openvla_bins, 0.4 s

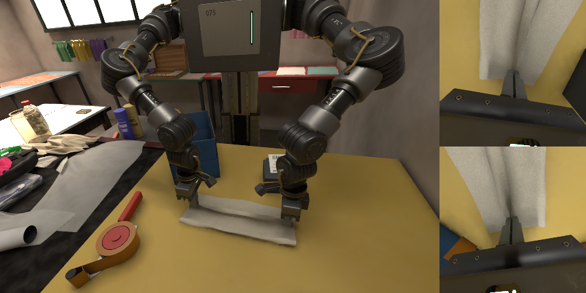R -86 197 707, 9 84 54, -29 54 -79, 2. L 204 224 619, 8 84 54, 29 -54 79, 2. Base. Camera 1366, -8 -84 -54

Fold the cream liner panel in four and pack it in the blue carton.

128 133 129 128 128 128 3 128 133 129 128 128 128 4 128 128 128
